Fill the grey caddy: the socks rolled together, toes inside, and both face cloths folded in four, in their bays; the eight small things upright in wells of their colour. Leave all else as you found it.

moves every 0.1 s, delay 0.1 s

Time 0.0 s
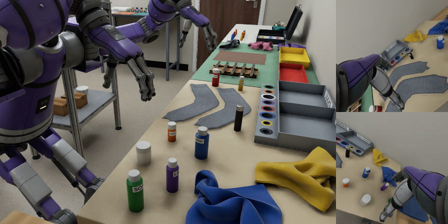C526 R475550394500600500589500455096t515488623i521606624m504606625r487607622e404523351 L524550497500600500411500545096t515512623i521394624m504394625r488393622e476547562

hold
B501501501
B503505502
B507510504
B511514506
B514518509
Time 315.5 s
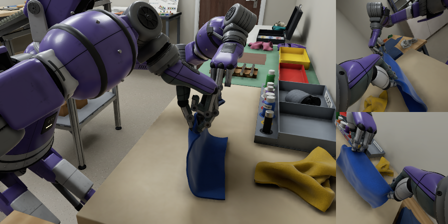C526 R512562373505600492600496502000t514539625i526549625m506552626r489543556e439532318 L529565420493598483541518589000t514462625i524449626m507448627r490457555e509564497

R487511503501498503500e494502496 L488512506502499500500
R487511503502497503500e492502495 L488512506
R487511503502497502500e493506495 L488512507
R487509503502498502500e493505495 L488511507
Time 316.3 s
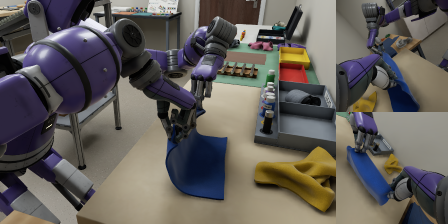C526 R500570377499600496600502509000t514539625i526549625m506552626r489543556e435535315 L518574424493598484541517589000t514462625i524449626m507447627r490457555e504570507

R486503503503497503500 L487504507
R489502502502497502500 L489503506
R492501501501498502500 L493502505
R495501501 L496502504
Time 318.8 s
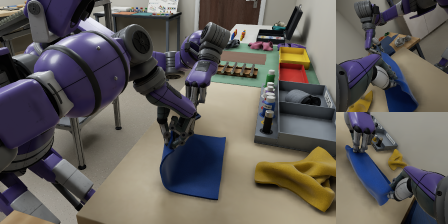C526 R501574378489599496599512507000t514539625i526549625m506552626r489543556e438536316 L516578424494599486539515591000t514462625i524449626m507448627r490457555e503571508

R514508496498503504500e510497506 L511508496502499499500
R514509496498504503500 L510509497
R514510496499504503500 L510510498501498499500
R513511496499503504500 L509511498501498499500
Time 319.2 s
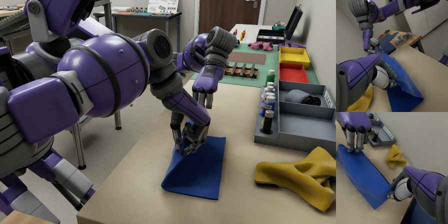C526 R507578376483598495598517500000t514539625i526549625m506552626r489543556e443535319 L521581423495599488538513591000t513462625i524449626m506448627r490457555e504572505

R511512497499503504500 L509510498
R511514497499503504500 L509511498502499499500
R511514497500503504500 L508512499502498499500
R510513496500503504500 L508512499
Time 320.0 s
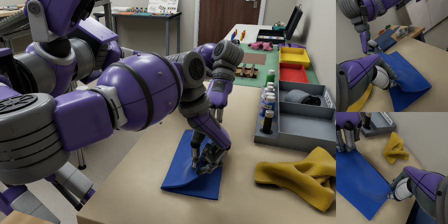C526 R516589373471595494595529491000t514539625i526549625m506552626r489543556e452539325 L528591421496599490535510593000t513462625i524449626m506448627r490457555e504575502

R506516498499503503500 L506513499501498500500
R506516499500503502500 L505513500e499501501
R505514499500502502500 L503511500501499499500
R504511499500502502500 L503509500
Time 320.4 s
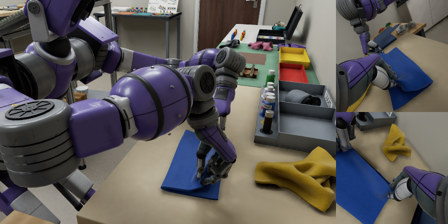C526 R519595373466594495593533486000t514539625i526549625m506552626r489543556e455542327 L530596420497600491534509594000t513462625i524449626m506448627r490457555e504576502

R503508499 L502507500501500500500
R502505499 L502504500
hold
hold
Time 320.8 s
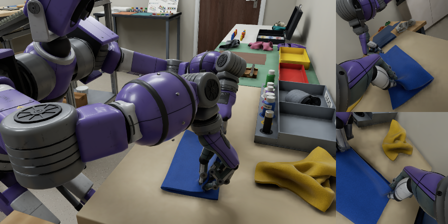C526 R520598372465594496593534485000t514539625i526549625m506552626r489543556e457544328 L531599420497600492534508594000t513462625i524449626m506448627r490457555e504577501

hold
Rt504527488i494489495m499488493r500500501 Lt505474488i497512495m499512492r500500501
Rt502509495i498502499m500501497r501499504 Lt503492496i499498499m500498497r500502505
R500501499t502488499i500517501m501517499r501497507 Lt501513499i501481500m500482499r500503507
Rt502480500i502523500m501521500r500499506 Lt501521500i500479500m499479499r500501505
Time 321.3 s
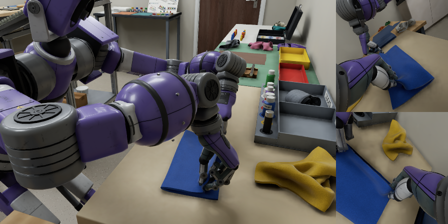C526 R520598372465594496593534485000t513539624i524552626m505554625r490542558e457544328 L531599420497600493534508594001t514461624i524446626m508445625r490458559e504577501

R500500500t501478501i500522500m501520501r500499506 Lt500523501i499480500m498479500r500501506
Rt500489500i499511499m500509500 Lt500512500m498489500
Rm500502500 L499500500t500504500i499495500m499496500
Rr500500501
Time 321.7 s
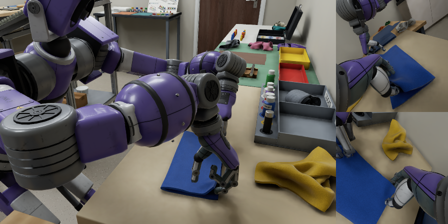C526 R520598372465594496593534485041t515519624i524575625m506575625r490540565e457544328 L531599420497600493534508594045t515483624i523424626m506423625r490460566e504577501

hold
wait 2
R501501500 L500501499
hold
R501501499 L499501499
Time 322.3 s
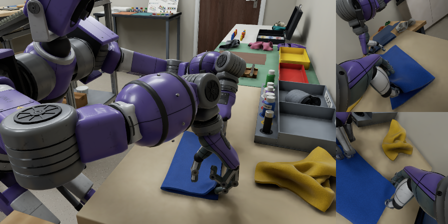C526 R520599372465594496593534485041t515519624i524575625m506575625r490540566e457544328 L531599420497600493534508594045t515484624i523423626m506423625r490460566e504577501

hold
hold
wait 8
R503500499
R506499498499501498500
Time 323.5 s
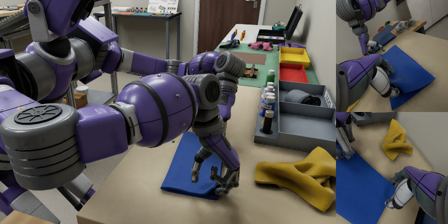C526 R521599372465594496593534485041t515519624i524575625m506575625r490540566e457544328 L531599420497600493534508594045t515484624i523423626m506422625r490460566e504577501

R508498498499501497500
R510496496499500496500e499495500
R510491495500499494500
R508485494500498492500
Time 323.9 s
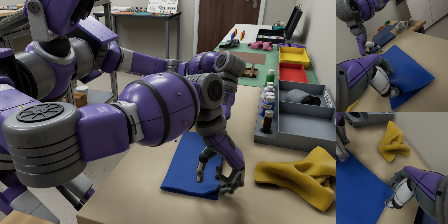C526 R525597370470595495594529484041t515519624i524575625m506575625r490540566e457543329 L531599420497600493534508594045t515484624i523423626m506422625r490460566e504577501

R504479493501497491500
R499474491503496490500
R493474489504494492500
R488476486505492494500
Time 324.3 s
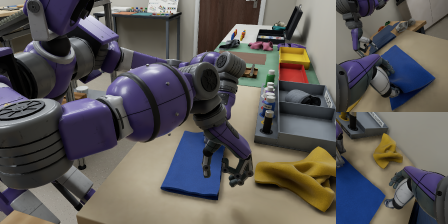C526 R526589368482598496598518488041t515519624i524575625m506575625r490540566e452541325 L531599420497600493534508594045t515484624i523423626m506422625r490460566e504577501

R484479485506491495500
R481481484507491496500
R480482484507491497500
R481482484506491498500
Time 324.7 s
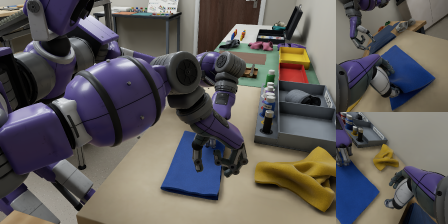C526 R519578361491600504600509504041t515519624i524575625m506575625r490540566e436541314 L531599420497600492534508594045t515484624i523423626m506423625r490460566e504577501

R482483484506491498500e474498488
R483483485506492497500
R485485487505493498500
R487488489504494499500
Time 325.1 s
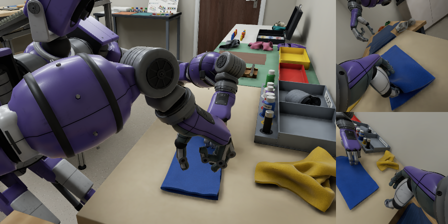C526 R511571354495599511598503518041t515519624i524575625m506575625r490540566e425542310 L531599420497600493534508594045t515484624i523423626m506423625r490460566e504577501

R490491492504495499500
R492492494503496499500
R495495495502497499500
R497497497
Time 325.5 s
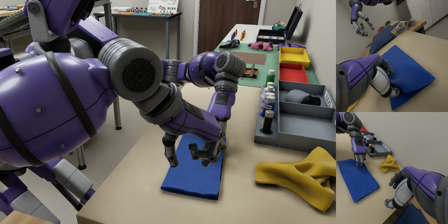C526 R507567351495599516597501524041t515519624i524575625m506575625r490540566e421542309 L531599420497600493534508594045t515484624i523423626m506423625r490460566e504577501

hold
hold
hold
L500497499t500501500i500498500m500499500
L499493499500499500500
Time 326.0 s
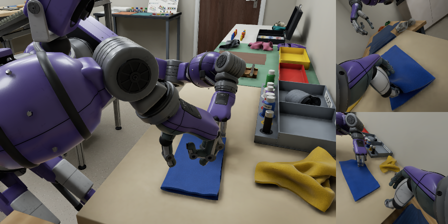C526 R507566350496599516597500526041t515519624i524575625m506575625r490540566e420542308 L531599420497600493534508594045t515484624i523423626m506422625r490460566e504577501

L498488498
L497486496501499500500
L493488489502498500500
L489492483
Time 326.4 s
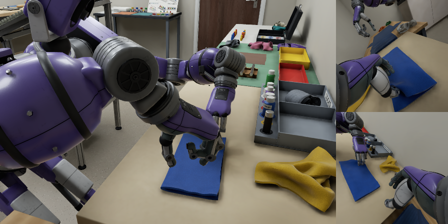C526 R507566351496599516597500525041t515519624i524575625m506575625r490540566e420542308 L530595419498600493532507594048t515484624i523421626m507422625r490460566e505575500

L487496480501498499500
L487498479501498499500
L487500480501498500500
L487501480501498500500
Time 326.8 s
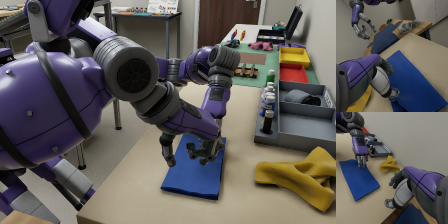C526 R507566350496599516597500525041t515519624i524575625m506575625r490540566e420542308 L524592409499600496529505596048t515484624i523421626m507422625r490460566e507575494

L488505481501498500500
L489508482501499500500
L493512488
L496514494
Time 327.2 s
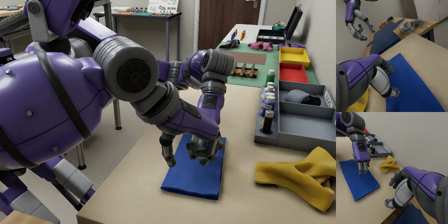C526 R507566350496599516597500525041t515519624i524575625m506575625r490540566e420542308 L519595401499600497527503596048t515484624i523421626m507422625r490460566e508577489

R500500500 L499511498
L500506499500500499500
L500503500
hold
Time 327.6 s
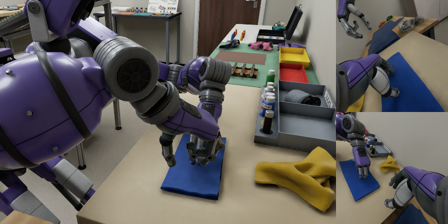C526 R507566350496599516597500525041t515519624i524575625m506575625r490540566e420542308 L518599400499600498527502596048t515484624i523421626m507422625r490460566e507579489

hold
L500500500
hold
L500502500
L500503500
L500503500
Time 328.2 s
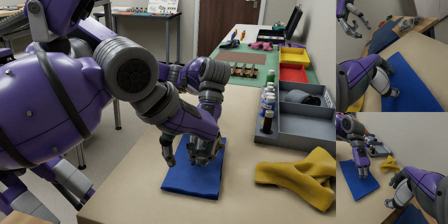C526 R507566350496599516597500525041t515519624i524575625m506575625r490540566e420542308 L518600400500600498527502596048t515484624i523421626m507422625r490460566e507579489

L500503500
L500504500
L500504500
L500503500
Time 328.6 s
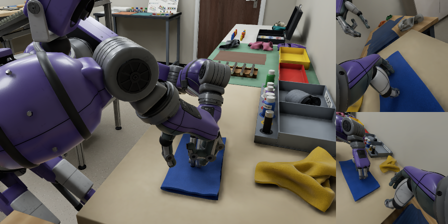C526 R507566350496599516597500525041t515519624i524575625m506575625r490540566e420542308 L518601400499600498527502596048t515484624i523421626m507422625r490460566e506580489

L500503500
L500504500
L500504500
hold
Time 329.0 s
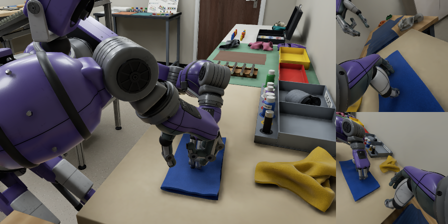C526 R507566350496599516597500525041t515519624i524575625m506575625r490540566e420542308 L518602400500600497527503596048t515485624i523421626m507422625r490460566e506580489

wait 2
Lt500495500i500505500m500505500
hold
Li500505500
Lt500495500i500506500m500504500
Li500506500m500504500
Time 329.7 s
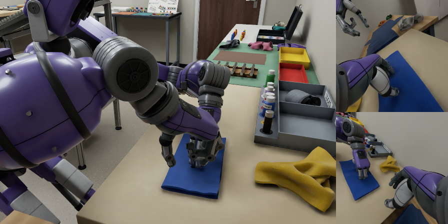C526 R506566350496599516597500525041t515519624i524575625m506575625r490540566e420542308 L518602400500600498527502596041t515482624i523426626m506426625r490460566e506580489

L500504500t501495500i500506500m500504500
Lt501495500i500506500m500504501
L500503500i500507500m500504501
Lt500495500i500507499m500505500
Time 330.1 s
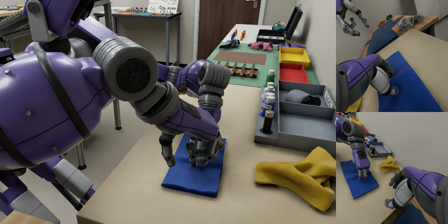C526 R506566350496599516597500525041t515519624i524575625m506575625r490540566e420542308 L518602400500600497527502596032t515479625i524432626m507431625r490460566e506580489

L500504500t500494500i500508500m500506500
Lt500494500i500507500m500505500
Lt500493500i500507500m500505500
Lt501493499i500508499m500505500
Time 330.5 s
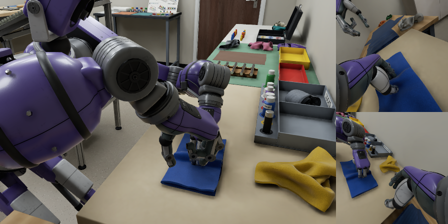C526 R506566350496599516597500525041t515519624i524575625m506575625r490540566e420542308 L518602400500600497527503596022t514476625i524439626m507438625r490460566e506580489

L500503500t501492499i500508499m500505500
Lt501492499i500507499m500505500
Lt500498500i500507499m500506500
L500504500i499502499m499506499
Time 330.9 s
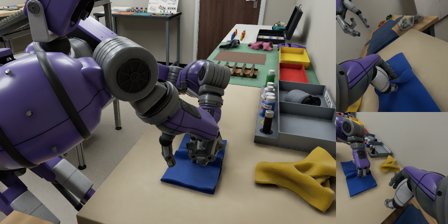C526 R507566350496599516597500525041t515519624i524575625m506575625r490540566e420542308 L518602400500600497527503596012t515472625i525446626m507443626r490460566e506580489

Li499501499m499507499
Li499500499m499507499
Lt501497499m500507499
L501503501t502489497i499505498m500505497
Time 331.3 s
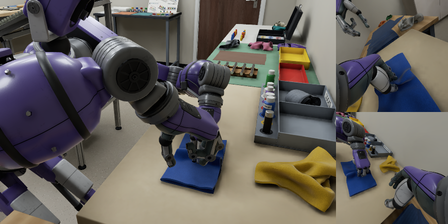C526 R506566350496599516597500525041t515519624i524575625m506575625r490540566e420542308 L518602400500600497527503596010t514474625i523450626m506447627r490460566e506580489

Lt503477494i498510496m499509494r500499498
L500504501t504468489i496514494m498513492r500500497
Lt504467488i496514494m498513492r500500497
Lr500500497
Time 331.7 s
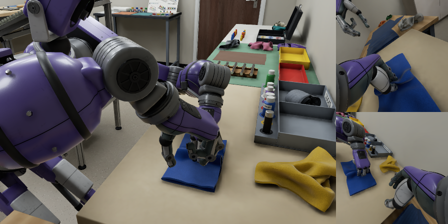C526 R506566350496599516597500525041t515519624i524575625m506575625r490540566e420542308 L518602400500600497527503596004t513471624i524453625m504450625r490460564e506580489

Lr500500497
Lt507469488i498515493r500500497
Lr500499497
Lt507469488m497511494r500499497
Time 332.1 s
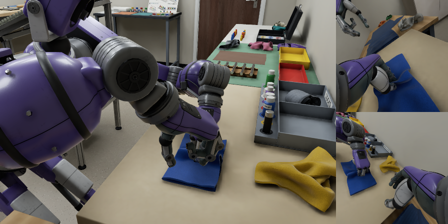C526 R506566350496599516597500525041t515519624i524575625m506575625r490540566e420542308 L518602400500600497527503596003t511470624i521452625m508451624r490460560e506580489

Li496514493r500499497
Lm497512494r500499498
Lt507469488
Li495513494r500499499
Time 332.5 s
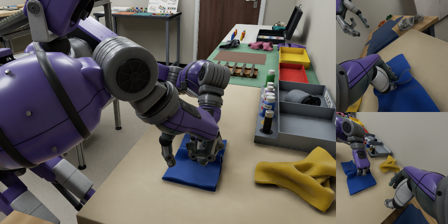C526 R506566350496599516597500525041t515519624i524575625m506575625r490540566e420542308 L518602400500600497527503596002t511469624i524454624m506451624r490458557e506580489

Lt506468488m497513494r500499499
hold
hold
Li497514493
